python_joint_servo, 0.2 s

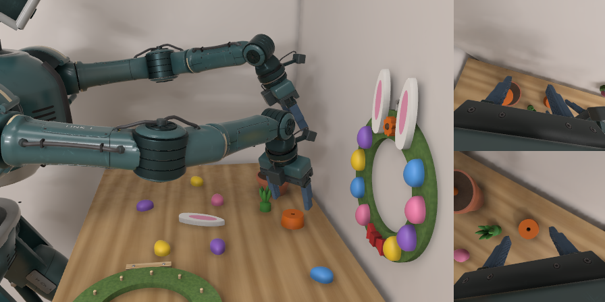R joints 84 10 -89 52 -95 67 1, 645 -28 874, 26 22 -94, 66 -75 1, 78. L joints 94 15 -80 57 66 -80 -135, 692 119 1020, 50 3 -86, 7 -100 0, 71. Torso joints 342. Base. Camera 384 -919 1317, 11 94 -33, 99 -12 0
right.servo_j([1.474, 0.173, -1.551, 0.916, -1.662, 1.167, 0.020])
right.gripper.move(0.078)
left.servo_j([1.643, 0.267, -1.402, 0.987, 1.154, -1.388, -2.354])
left.gripper.move(0.071)
torso.move(0.342)
base.move(0.000, 0.000, 0.000)

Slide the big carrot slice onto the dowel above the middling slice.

right.servo_j([1.471, 0.170, -1.552, 0.911, -1.662, 1.164, 0.018])
